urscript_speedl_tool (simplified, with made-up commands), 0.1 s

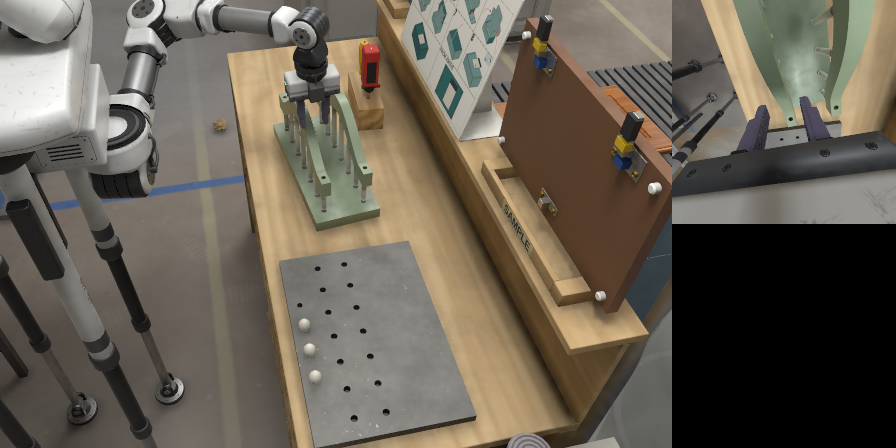R -49 840 1130, 2 100 1, 96 -2 28, 40. Camera 1079, 0 72 69, 100 0 0

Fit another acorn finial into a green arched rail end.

speedl(in_tool([-0.212, -0.070, 0.071, -0.03, -0.01, 0.08]), a=5)
rq_move(161)
